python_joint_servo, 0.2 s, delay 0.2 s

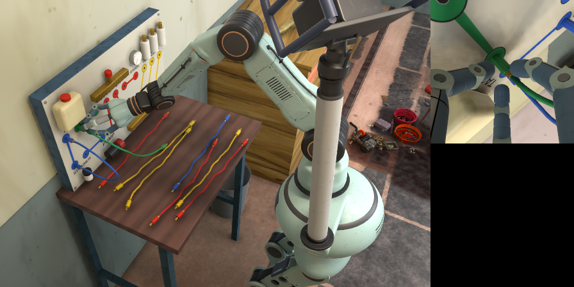R joints -8 32 103 -49 -40 -84, 663 218 1070, 73 60 -34, -69 63 -37, 21, tips 0 -18 147, 17 8 146, -17 9 147. Torso joints 289. Base. Camera -132 911 1948, 32 -64 -70, -89 -45 1
arm.servo_j([-0.135, 0.557, 1.804, -0.863, -0.703, -1.464])
arm.gripper.move(0.021)
arm.move_thumb(0.000, -0.018, 0.147)
arm.move_index(0.017, 0.008, 0.146)
arm.move_middle(-0.017, 0.009, 0.147)
torso.move(0.289)
base.move(0.000, 0.000, 0.000)

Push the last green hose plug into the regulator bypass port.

arm.servo_j([-0.112, 0.508, 1.874, -0.883, -0.732, -1.468])
arm.gripper.move(0.020)
arm.move_index(0.015, 0.009, 0.146)
arm.move_middle(-0.016, 0.009, 0.147)
